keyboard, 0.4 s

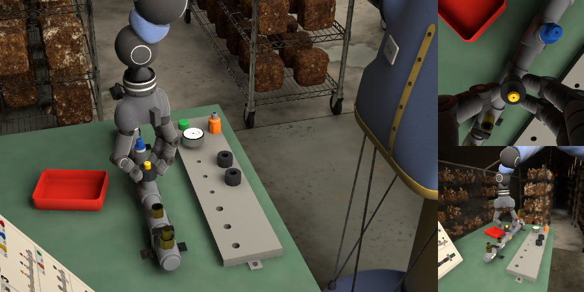R -138 778 1023, 0 100 -1, 74 0 68, 24, tips 0 -24 175, 15 23 177, -15 23 177. Camera 862, 0 58 82, 100 -1 0

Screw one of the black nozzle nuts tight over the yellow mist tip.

> a1 w2 e43 x15
